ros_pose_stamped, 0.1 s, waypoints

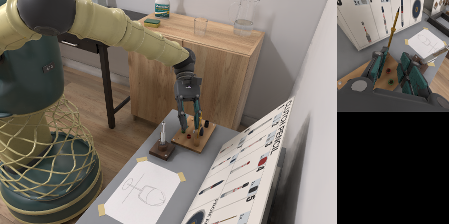R 821 -30 76, 43 -67 -61, -84 -54 0, 33. Base. Camera 997 -677 642, -29 73 -62, 91 40 4
pose: {position: {x: 0.8207, y: -0.0298, z: 0.0758}, orientation: {x: 0.785, y: -0.432, z: 0.389, w: 0.213}}
gripper: {position: 0.0332}
base: {forward: 0.0000, left: 0.0000, turn_left: 0.000}

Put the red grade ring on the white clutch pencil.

pose: {position: {x: 0.8201, y: -0.0297, z: 0.0465}, orientation: {x: 0.786, y: -0.429, z: 0.392, w: 0.211}}
gripper: {position: 0.0248}
base: {forward: 0.0002, left: 0.0000, turn_left: 0.000}
